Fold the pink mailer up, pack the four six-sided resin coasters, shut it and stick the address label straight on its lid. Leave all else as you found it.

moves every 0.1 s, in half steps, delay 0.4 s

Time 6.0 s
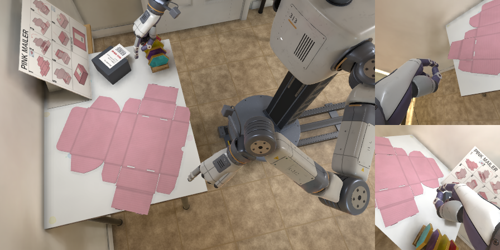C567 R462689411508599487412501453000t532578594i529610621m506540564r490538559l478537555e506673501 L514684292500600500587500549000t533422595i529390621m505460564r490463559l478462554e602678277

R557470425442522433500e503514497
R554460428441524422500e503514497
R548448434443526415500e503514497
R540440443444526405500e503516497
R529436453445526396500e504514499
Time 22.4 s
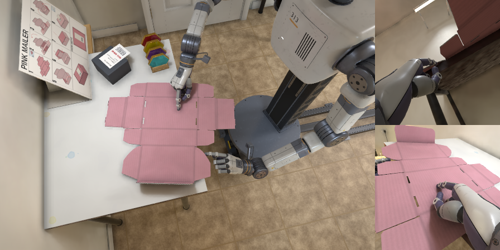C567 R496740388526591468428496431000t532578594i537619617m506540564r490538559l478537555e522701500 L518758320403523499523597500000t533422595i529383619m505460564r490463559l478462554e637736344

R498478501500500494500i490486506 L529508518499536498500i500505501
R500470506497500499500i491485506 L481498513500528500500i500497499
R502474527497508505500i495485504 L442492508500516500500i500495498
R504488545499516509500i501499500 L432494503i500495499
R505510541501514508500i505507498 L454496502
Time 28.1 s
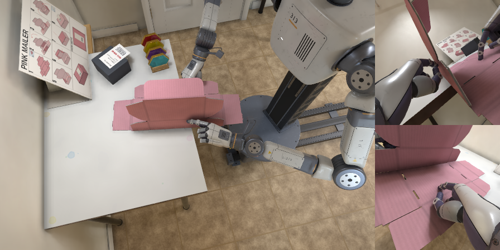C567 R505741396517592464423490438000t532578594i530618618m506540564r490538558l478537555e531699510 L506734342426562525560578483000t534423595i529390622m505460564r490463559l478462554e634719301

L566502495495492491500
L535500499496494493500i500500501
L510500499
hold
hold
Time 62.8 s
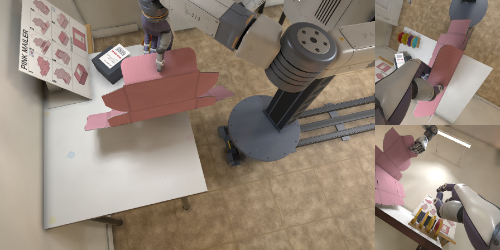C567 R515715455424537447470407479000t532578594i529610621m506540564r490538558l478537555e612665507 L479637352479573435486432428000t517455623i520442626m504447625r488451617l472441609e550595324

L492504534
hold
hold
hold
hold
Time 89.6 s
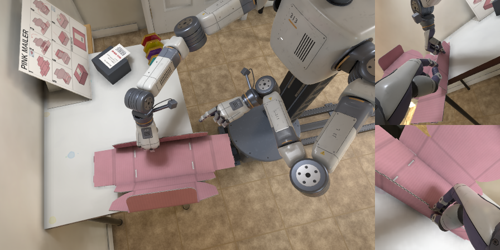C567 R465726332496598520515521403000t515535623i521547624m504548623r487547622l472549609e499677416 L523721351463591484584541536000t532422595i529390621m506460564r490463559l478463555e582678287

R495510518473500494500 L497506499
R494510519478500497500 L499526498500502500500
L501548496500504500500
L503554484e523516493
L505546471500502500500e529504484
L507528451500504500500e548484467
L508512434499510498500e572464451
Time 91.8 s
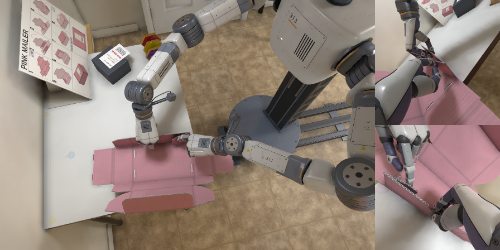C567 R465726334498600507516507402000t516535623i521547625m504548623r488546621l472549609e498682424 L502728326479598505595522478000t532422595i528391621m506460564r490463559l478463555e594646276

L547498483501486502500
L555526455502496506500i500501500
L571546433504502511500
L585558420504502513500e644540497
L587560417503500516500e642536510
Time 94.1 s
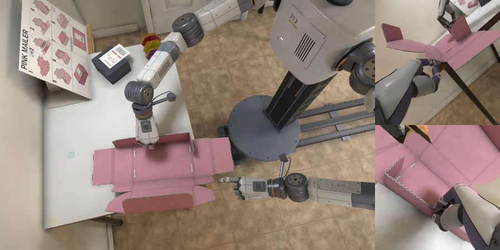C567 R465726333498600507516507402000t515535623i520547624m504548623r488546621l472549609e497681425 L540740292455589503589545496000t532422595i529390621m506460564r490463559l478463555e650664273

hold
Le513516506
Le511518507
Le513520508
hold
Le508514506
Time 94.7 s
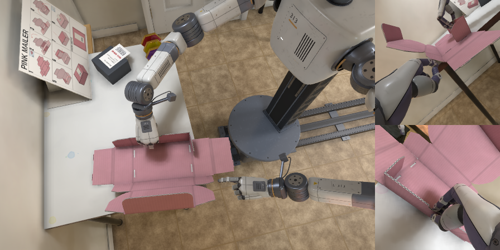C567 R465726333498600507516507402000t515535623i520547624m504548623r488546621l472549609e497681425 L540740292455589503589545496000t532422595i529390621m506460564r490463559l478463555e651665273

Le509518508
hold
Le508514506
hold
Le506514506
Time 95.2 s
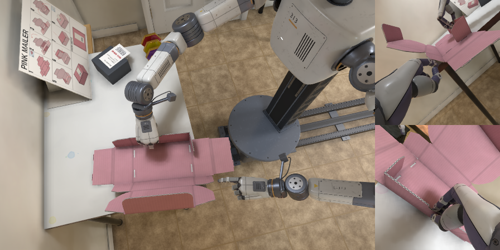C567 R465726333498600507516507402000t515535623i520547624m504548623r488546621l472549609e497681425 L540740292455589503589545496000t532422595i529390621m506460564r490463559l478463555e653669275

Rr500499500 Le509514508
hold
Le506514506
Le507518508
hold
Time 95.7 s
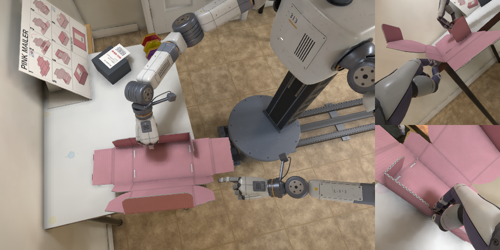C567 R465726333498600507516507402000t515535623i520547624m504548623r488546621l472549609e497681425 L539739292455589503589545496000t532422595i529390621m506460564r490463559l478463555e655672276

Le506512506
Le507516508
Le505518509
Le507516508
Le508518510
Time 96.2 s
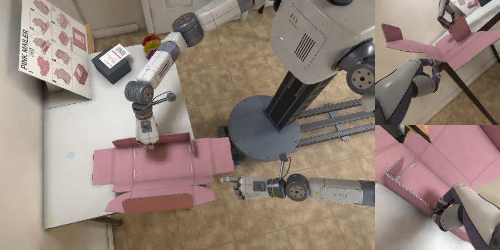C567 R465726333498600507516507402000t515535623i520547624m504548623r487547622l472549609e497681425 L540739292455589503589545496000t532422595i529390621m506460564r490463559l478463555e657676278

L497502499e505518509
L492504494501504502500e493502498
L486504490503508501500
L482504485503508503500
L484504482503506503500
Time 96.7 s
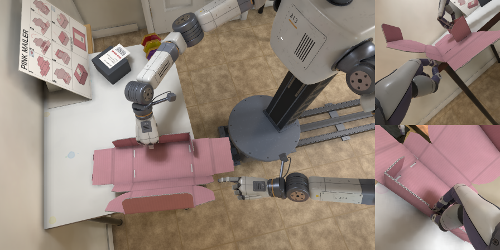C567 R465726333498600507516507402000t515535623i520547624m504548623r487547622l472549609e497681425 L540740292455589503589545496000t532422595i529390621m506460564r490463559l478463555e659680280

L484506482503506503500
L481504481503508503500
L471506488
L455506498
L459500517500498500500
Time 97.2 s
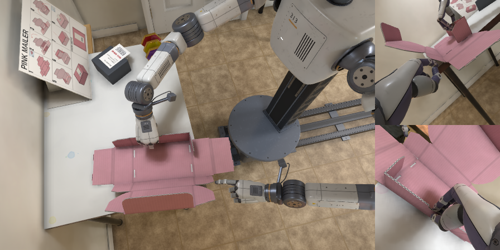C567 R465726334498600507516507402000t515535623i520547624m504548623r487547622l472549609e497681425 L536740289453588507588547492000t532422595i529390621m506460564r490463559l478463555e654676277

L478488530500494500500
L496482539500494500500i501500500
L496480546500490500500e528570535
L488478548499484498500e521582544
L483478552499478496500i501500500e510594551
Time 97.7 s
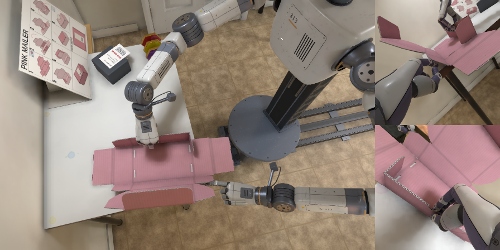C567 R465726333498600507516507402000t515535623i520547624m504548623r487547622l472549609e497681425 L528740290452587509587549491000t532422595i528391621m506460564r490463559l478463555e645674273

L469474552498466492500i501499500e478610562
Rt501528488i498479488r501497498 L448468555498454488500e430630575
L428466544499444484500i502498500e379630581
L411474531502440480500t501497497i502498500e340606584
Rt508531486i499485492m501497498r500497499 L409484517503444484500t503496496e335572575
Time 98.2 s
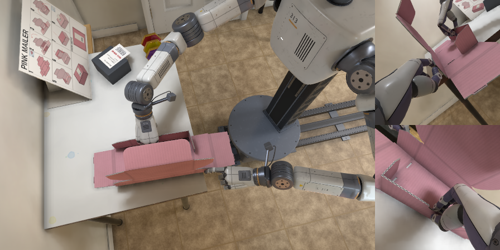C567 R465726334497600507516508402000t515535623i520547624m504548623r487548622l472549609e497681425 L527735301453588503588546503000t532422595i528393622m506460564r490463559l478463555e651693283

L429500496502454487500t501497497i503498499
R505512503 L470498491501480489500t500499499i502498499
L516484497501514491500i499501500
Rt506529487i499482491 L554466491502538493500t498497496
L577448471501548497500t499498498
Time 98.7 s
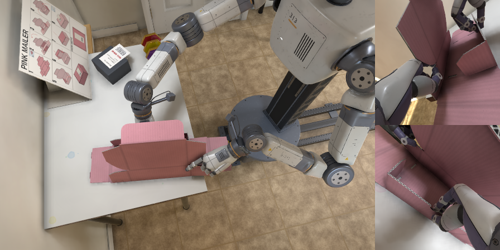C567 R464726334498600507515508401000t512534623i520547624m504547623r488546621l472549609e497681425 L511730308467594486583535543000t533423595i529389622m506460564r490463559l478463555e624720303

L574452461503542501500
L553470464504526505500t500500501i500501500
L538498475513506515500
L532522483526488529500
Rt504529487r501497498 L534536489536476541500
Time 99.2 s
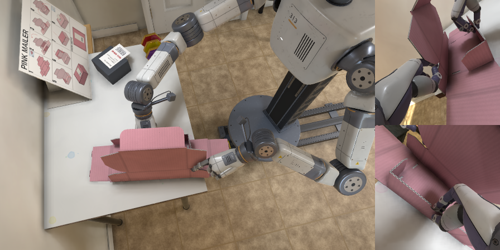C567 R465726334497600507516508402000t513535623i521548625m505547623r487545621l472549609e497681425 L519722304471595491591530530000t533421594i529389621m506460564r490463559l478463555e627715296

L534540493543470547500
L532540494543468549500
L532540494543468549500
L530540495543468549500
L530540495544468551500
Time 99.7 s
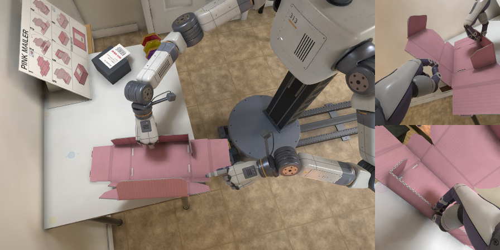C567 R465726334497600507516508402000t512535623i521548625m505547623r487545621l472549609e497681425 L529724299450586508581543540000t533422594i529390621m506460564r490463559l478463555e651710295

L528538497544468551500
L527538498543468549500
L527540500543468549500
L527542500541470550500
Rt503528488 L527542500538472546500
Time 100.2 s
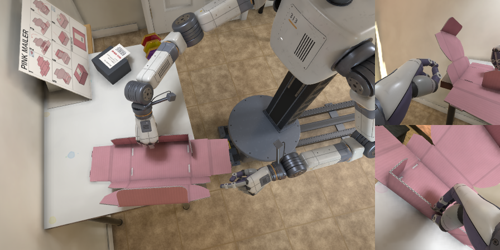C567 R465726334498600507515508401000t512535623i521548625m505547623r487545621l472549609e497681425 L536732298415551517544547577000t533422594i529390621m506460564r490463559l478463555e665725330

L525540500531478536500
L519530500520486523500
L508514498509494510500
hold
hold
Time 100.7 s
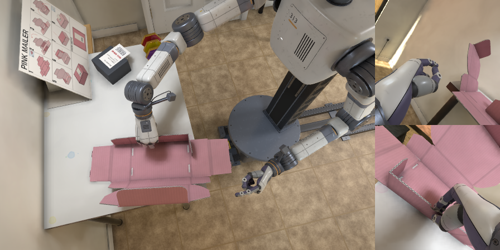C567 R465726334498600507515508401000t512535623i521548625m505547623r487545621l472549609e497681425 L542739298401511505508527596000t533422594i529390621m506460564r490463559l478463555e661731359

hold
Ri498482491r502496498
Le512496479
Le520494464
Le522494459
Rr500497498 Le520494458
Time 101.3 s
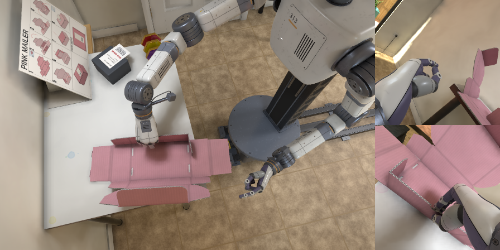C567 R465726334498600507515508401000t512535623i521548625m505547623r487545621l472549609e497681425 L545743297400500499499517598000t533422594i529390621m506460564r490463559l478463555e659731363

L498500501e521492453
Le519490448
Le519488441
Le517486436
Le515482430
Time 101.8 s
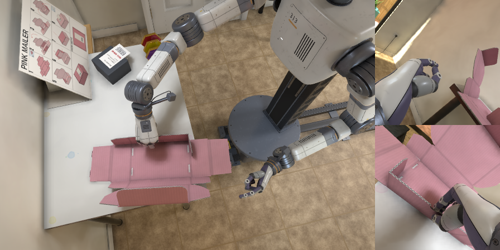C567 R465726334498600507515508401000t512535623i521547625m505547623r488545621l472549609e497681425 L545743297400500499499517598000t533422594i529390621m506460564r490463559l478463555e663730355

Le511478425
Le506476420
Le501474418
Le494472418
Le489470420
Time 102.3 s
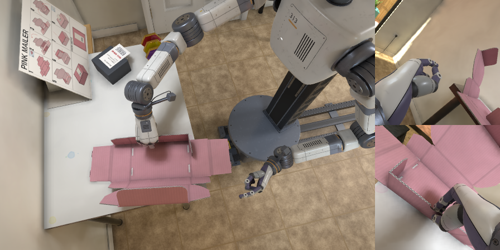C567 R465726334498600507515508401000t512535623i521547625m505547623r488545621l472549609e497681425 L545743297400500499499517598000t533422594i529390621m506460564r490463559l478463555e667726340

Le483470423
Rt502528488i498481490 Le478470427
Le473470431
Le470468434
Le467468437
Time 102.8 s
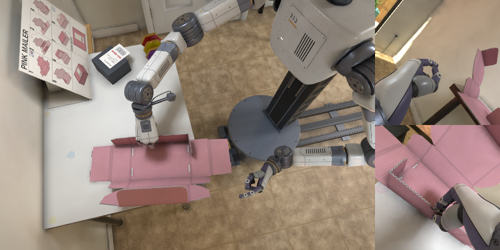C567 R465726334498600507515508401000t512535623i521547625m505547623r488545621l472549609e497681425 L545743297400500499499518598000t533422594i529390621m506460564r490463559l478463555e667720319

L497500497497504499500e473470448
L492500488485514492500e487470460
L485496480470526487500
L481494475458538480500
L483494474453544478500
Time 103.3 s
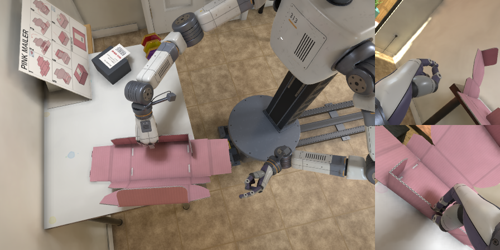C567 R465726334498600507515508401000t512535623i520547625m505547623r488545621l472549609e497681425 L545743297400500499499517598000t533422595i529390621m506460564r490463559l478463555e659712302

L485492473448544477500
L486492475444544476500
L484492478443542474500
L483492480443538472500
L482490483441534473500
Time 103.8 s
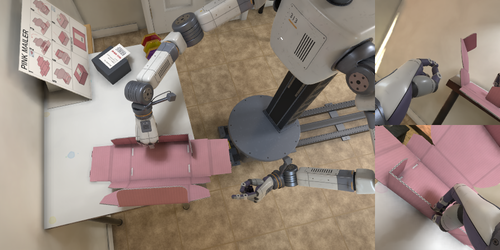C567 R465726334498600507515508401000t512535623i520547625m505547623r488545621l472549609e497681425 L541742293405518524530546584000t533422595i529390621m506460564r490463559l478463555e657700290

L480490485439532469500
L479490488441528467500
L478490490443524466500
L475492495449520466500
L472494499453516467500
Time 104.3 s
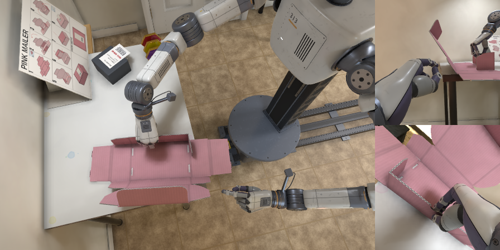C567 R465726334498600507515508401000t512535623i520547625m505547623r488545621l472549609e497681425 L538741289424554535565567536000t533422595i529390621m506460564r490463559l478463555e655686280

L461498498465510476500
L450502502479506486500
L457498516492502494500
Rt501528488i498480489 L474488536497498499500
L487480557500490500500
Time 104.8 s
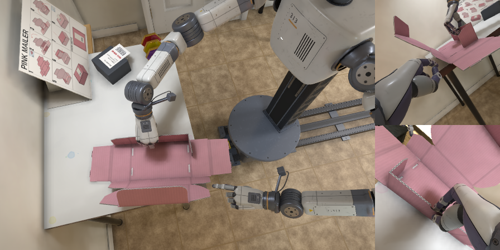C567 R465726334498600507515508401000t512535623i520547625m505547623r488545621l472549609e497681425 L532740287449585514585552493000t533422595i529390621m506460564r490463559l478463555e650674275

L489476569501480497500e519564525
L479472570500470494500i501499500e500572527
Ri498482491r501496498 L456466571499456490500e457588529
L434468562499444485500i502498499e408600534
L416472546501438483500
